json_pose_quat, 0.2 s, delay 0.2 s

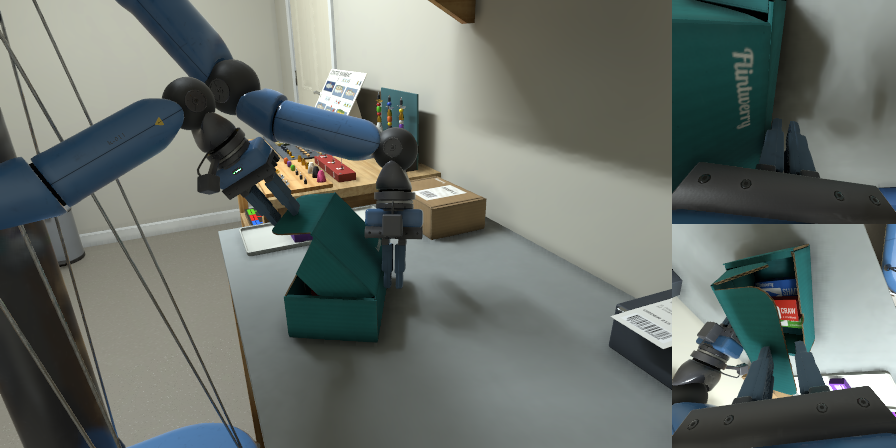R 399 14 185, 50 19 -84, -87 11 -49, 30. L 581 -2 56, -4 -34 -94, 99 -13 0, 9. Base. Camera 557 -698 449, -9 92 -38, 100 7 -6
{"right": {"position": [0.399, 0.014, 0.185], "rotation": [0.258, -0.658, 0.699, -0.105], "gripper": 0.030}, "left": {"position": [0.581, -0.002, 0.056], "rotation": [0.117, 0.740, 0.649, -0.132], "gripper": 0.009}, "base": [0.000, 0.000, 0.000]}

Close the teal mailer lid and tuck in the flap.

{"right": {"position": [0.386, 0.014, 0.140], "rotation": [0.302, -0.651, 0.679, -0.154]}, "left": {"position": [0.581, -0.002, 0.057]}}
